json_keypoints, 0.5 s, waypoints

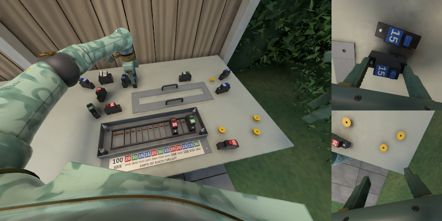R 391 -401 213, 0 0 -100, 80 -60 0, 66. L 634 281 49, -1 0 -100, 97 23 -1, 66. Base. Head 9 56. Camera 140 11 492, 55 9 -83, 15 -99 0
{"right": {"points": [390.2, -400.9, 332.6, 356.3, -374.7, 212.5, 425.3, -426.4, 212.7]}, "left": {"points": [635.3, 280.8, 169.2, 675.8, 290.9, 48.7, 592.1, 270.7, 49.7]}, "base": [0.0, 0.0, 0.000], "head": [0.155, 0.983]}

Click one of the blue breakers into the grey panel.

{"right": {"points": [390.2, -400.8, 332.6, 356.2, -374.6, 212.5, 425.3, -426.3, 212.7]}, "left": {"points": [635.3, 281.0, 169.3, 658.9, 287.0, 49.0, 609.2, 275.1, 49.5]}, "base": [-0.1, -0.1, 0.000], "head": [0.152, 0.982]}
